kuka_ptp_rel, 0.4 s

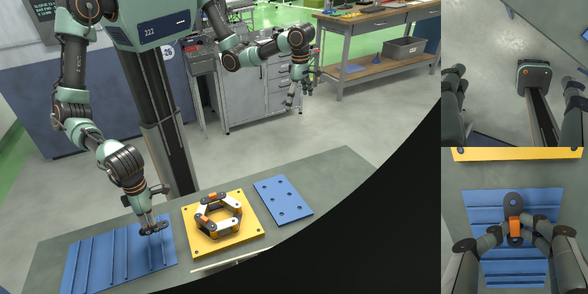R joints -3 30 92 30 -88 30, 401 -411 85, 0 0 -100, 87 -48 1, 10, tips 0 -13 145, 12 14 147, -12 14 147. L joints 18 4 97 4 -115 91, 497 259 210, 0 0 -100, 0 -100 0, 126, tips 0 75 145, 12 -74 147, -12 -74 147. Torso joints 945. Base. Camera 937 -578 680, -61 55 -58, 73 67 -14

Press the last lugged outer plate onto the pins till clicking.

R: PTP_REL {A1 12.05, A2 -15.94, A3 -4.52, A4 -16.04, A5 -7.75, A6 -27.76}
R: GRIP(0.0)
L: PTP_REL {A1 -0.11, A2 -0.12, A3 0.23, A4 -0.16, A5 -0.09, A6 -0.01}
